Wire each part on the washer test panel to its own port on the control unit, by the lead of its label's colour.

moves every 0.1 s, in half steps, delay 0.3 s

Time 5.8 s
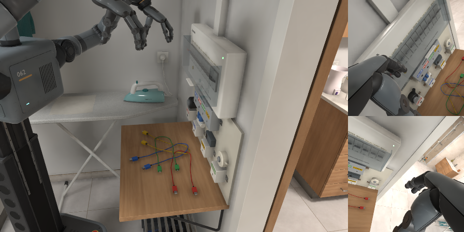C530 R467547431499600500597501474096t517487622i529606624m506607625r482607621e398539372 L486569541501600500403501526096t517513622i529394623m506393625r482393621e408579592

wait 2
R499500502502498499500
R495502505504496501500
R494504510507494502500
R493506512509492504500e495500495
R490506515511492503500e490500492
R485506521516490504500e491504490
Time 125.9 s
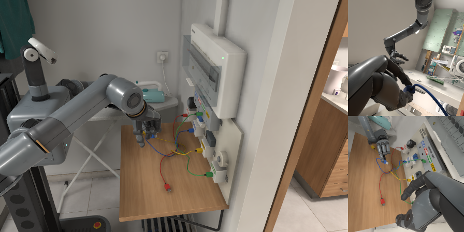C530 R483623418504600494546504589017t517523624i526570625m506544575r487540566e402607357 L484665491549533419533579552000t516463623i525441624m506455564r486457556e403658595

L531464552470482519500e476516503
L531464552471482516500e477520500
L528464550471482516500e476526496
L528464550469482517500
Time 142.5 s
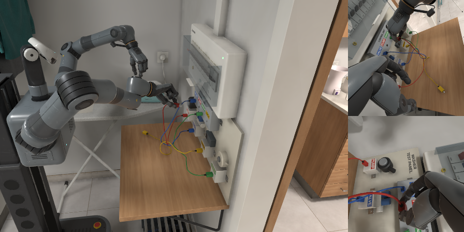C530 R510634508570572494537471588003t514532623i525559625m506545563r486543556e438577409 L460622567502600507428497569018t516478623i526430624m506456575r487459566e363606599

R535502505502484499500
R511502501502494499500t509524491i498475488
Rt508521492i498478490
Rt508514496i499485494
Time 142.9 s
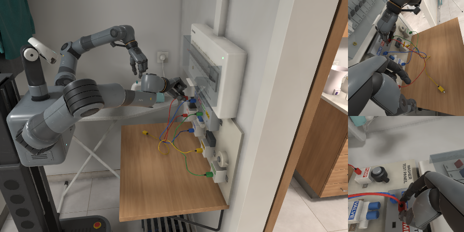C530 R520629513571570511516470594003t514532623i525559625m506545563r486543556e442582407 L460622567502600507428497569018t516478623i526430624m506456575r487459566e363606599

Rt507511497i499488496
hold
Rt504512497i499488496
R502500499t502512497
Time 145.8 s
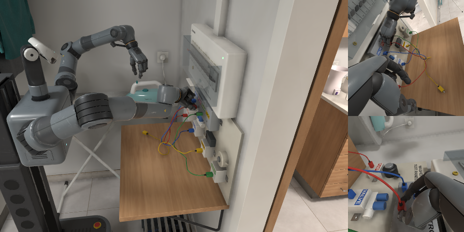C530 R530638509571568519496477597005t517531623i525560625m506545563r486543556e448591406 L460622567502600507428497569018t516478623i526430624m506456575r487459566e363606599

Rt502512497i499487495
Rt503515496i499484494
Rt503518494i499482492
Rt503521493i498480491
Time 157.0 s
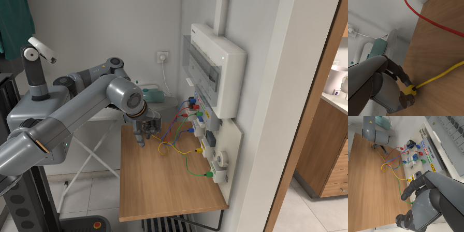C530 R484623418504600494546503589017t517523623i526570625m506544574r487540566e402607357 L469699548469593520462507408005t517469623i525438624m506456566r487459559e426621583

L496492507500536500500t501494498i499507498m500500499
L494494508500536500500t501492498i499509498m500500498
L493496506500536500500t501491498i499510497r500499499
L493500506500536500500t501492498i499508497
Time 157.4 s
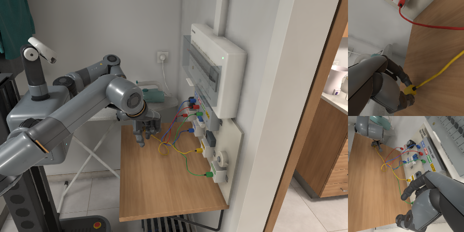C530 R483623418504600494546503589017t517523623i526570625m506544574r487540566e402607357 L469696550476593528438507422005t517468623i525438625m506455566r487458558e420618587

L493502506498536501500t502491498i499509497r500499499
L493502506498536501500t502492498i499507498
L495502505500528500500t502495499i499505499r500500499
L499504502500518500500t502496499i500504499
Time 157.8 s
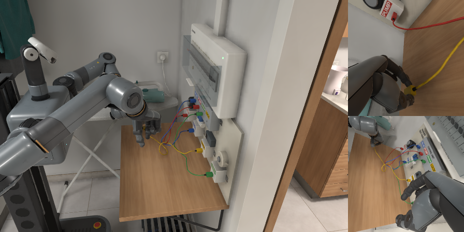C530 R483623418504600494546503589017t517523623i526570625m506544574r487540566e402607357 L468696551484593534419508442004t516468623i525439624m506455564r486457557e413617592

L498504501500512500500m500500501r500501501
L499504496498510501500e483524513
L501506487498514501500e479564520
L501506489498514501500m500500501r500500501e471592524
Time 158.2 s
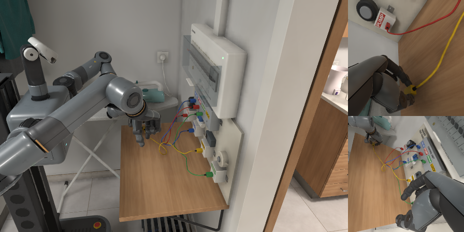C530 R483623418504600494546503589017t517523623i526570625m506544574r487540566e402607357 L467696552491593536410507458005t517468623i525438625m506455564r486457556e406617596

Re500498500 L498500507499508498500t501495499i500506498e457598524
L495500514499510498500e443598520
L495504512500518500500t501494499e437596513
L494506508500522500500t501492498i499507498m500500499r500500499e435588505
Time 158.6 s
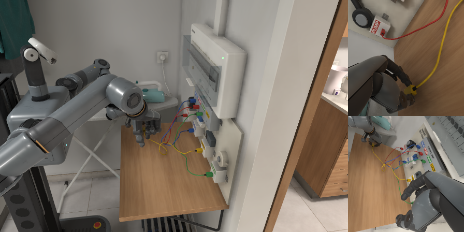C530 R483623418504600494546503589017t517523623i526570625m506544574r487540566e402607357 L468697551494593536406507467005t517468623i525438625m506455565r487458558e401629600

L495508505499526498500t501491497i499508497e431582498
L495510505499530498500t501490497i499510497m500500498e426578494
L496516507500524500500t502489497i499511496r500499499e442560491
L497522505502510499500e470540490
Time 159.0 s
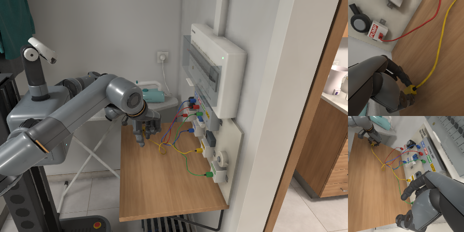C530 R483623418504600494546503589017t517523623i526570625m506544574r487540566e402607357 L467698553499593537402507480005t517468623i525438625m506455565r487458558e388649603

L499518502t502492498i499509497e488520493
Lt502496499i500505499
Lt502495499m500500501
Lt502493498i499506498
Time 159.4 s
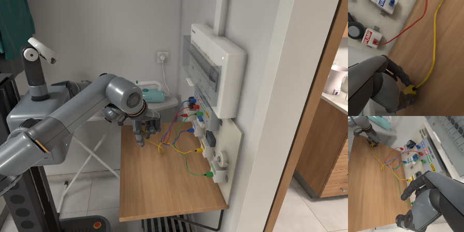C530 R483623418504600494546503589017t517523623i526570625m506544574r487540566e402607357 L466701554505593537400508494004t516468623i525439624m506455563r486457557e377662601

Lt502491498i499507498
L499506498508500500500t502492498i499506498m500500499
L499506496522500496500t502493498
L498506494529500494500t502494499i500504499
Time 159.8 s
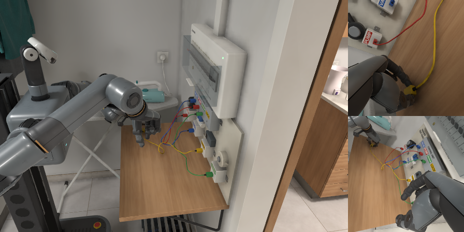C530 R483623418504600494546503589017t517523623i526570625m506544574r487540566e402607357 L466701554505593537401508494005t517469623i525439624m506455564r486457557e376663600

L498506494532500495500t502495499m500500501
L498508494534500495500i500503499r500501501
L498508494533502493500t502496499m500500502r500501502
L499506496531502493500i500502499m500500502
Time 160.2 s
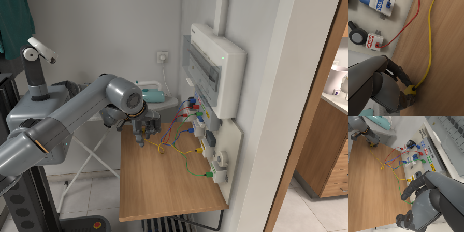C530 R483623418504600494546503589017t517523623i526570625m506544574r487540566e402607357 L466701554509585552401513496005t517469623i525439624m506455563r486457557e380666599

L499506496531500493500m500500502r500501502
L499506496522500496500t501497499m500500502
L499504498510500499500
Lm500500502r500500501
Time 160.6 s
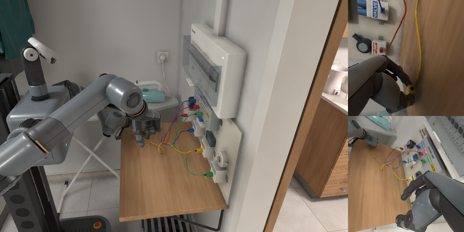C530 R483623418504600494546503589017t517523623i526570625m506544574r487540566e402607357 L466701554513569571402518500005t517469623i525438624m506455565r487458558e386671595

hold
Lr500500501
Lt502490497i499510497
Lt503481494i498518493m500500499
L497486490t504476491i498524490m500500498r500499498
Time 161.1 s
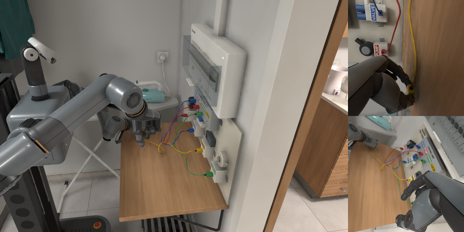C530 R483623418504600494546503589017t517523623i526570625m506544574r487540566e402607357 L466702553514564576402519502005t517469623i525437624m506456568r487459560e389672594

L496464476m500500497
L509440466498508501500t504482494i498519493m500500497r500499497e535494492
L529424463498518499500t504489497i499511496m500500497e541480497
L544414463498524499500t504491498i499509497r500499498e541476497
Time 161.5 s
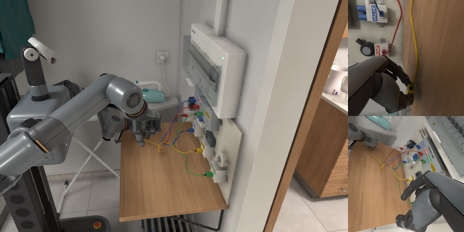C530 R483623418504600494546503589017t517523623i526570625m506544574r487540566e402607357 L465700552513564576402519502003t516467623i525439624m506455567r487458560e389673593

L550412463496526499500e543474497
L552412463496526499500t504490497i499510497r500500499e543474497
L553414460495526497500t504486496i499513496e543472492
L554416456495528497500t504484494i499515494
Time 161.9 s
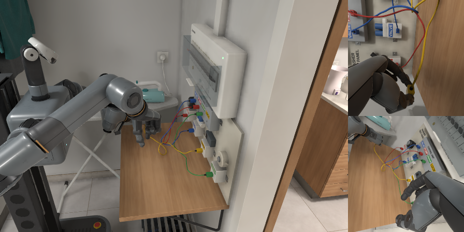C530 R483623418504600494546503589017t517523623i526570625m506544574r487540566e402607357 L473683544524565572403519515004t516468623i525439624m506455564r486457557e397670592

L553420450496528499500t503481494i498518493
L551426443496528499500t503479492i498520491
L551432436495528497500t504477491i498523490
L551440430495528497500
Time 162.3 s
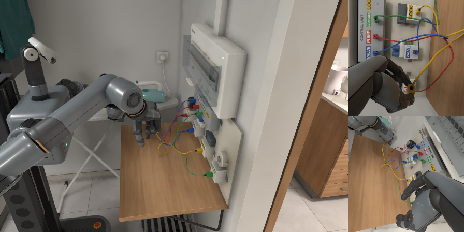C530 R483623418504600494546503589017t517523623i526570625m506544574r487540566e402607357 L485664534538567564408521533004t517467623i525439625m506455564r486457556e408664590

L550444424495528497500t506477491
L548450418495528497500e551472461
L545458413495528497500
L544462411495528497500
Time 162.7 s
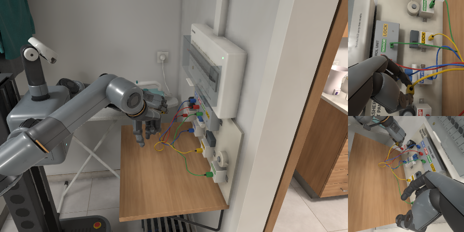C530 R483623418504600494546503589017t517523623i526570625m506544574r487540566e402607357 L497650519551569552417523551002t515466623i525439624m506455564r486457556e420659583

L546462411495528497500
L546462411494526500500
L546462411494526500500
L544462411495528497500
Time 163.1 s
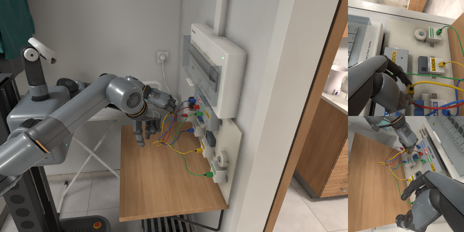C530 R483623418504600494546503589017t517523623i526570625m506544574r487540566e402607357 L508640500561569538430526566002t515466622i525439624m506455564r486457556e431654573

L545464413495528497500
L553476436495526497500t507477491
L563490466495522497500
L549500489496514499500
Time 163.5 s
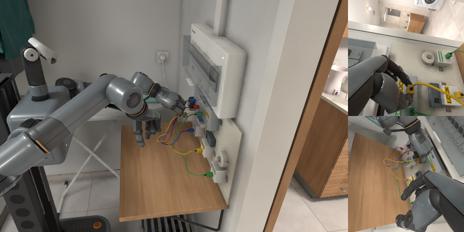C530 R483623418504600494546503589017t517523623i526570625m506544574r487540566e402607357 L518631479568570522445529578002t515466622i525439624m506455564r486457556e440648561

L521502500498506499500
L503502503t507478491
Lt507485495i499515494
Lt507491498i499510497
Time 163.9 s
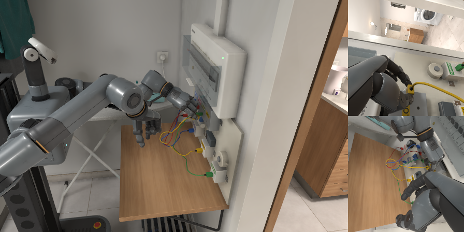C530 R484623418504600494546503589017t517523623i526570625m506544574r487540566e402607357 L528629472570570511456531584002t515466623i525439624m506455564r486457556e443644554

hold
Lt504490497
L501502502
hold
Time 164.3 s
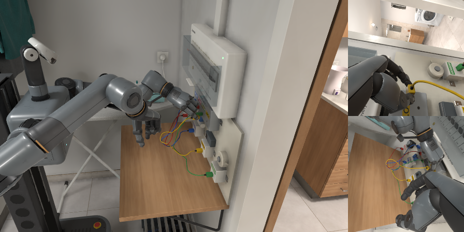C530 R483623418504600494546503589017t517523623i526570625m506544574r487540566e402607357 L528629472571570511456532584004t519468623i525438625m506455564r486457556e443645554

hold
L508512508506508500500
L515524517515518500500
L518528522516522500500t501490497
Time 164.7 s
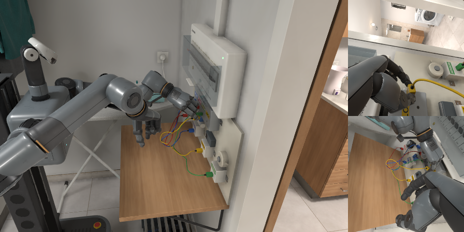C530 R483623418504600494546503589017t517523623i526570625m506544574r487540566e402607357 L529629472571570511456532584004t519468623i525438625m506455564r486457556e443645554

L518526522516520500500
L515524519516518500500t501488497i499512496
L512518513513516501500t501490497i499510496
L508510508507510502500
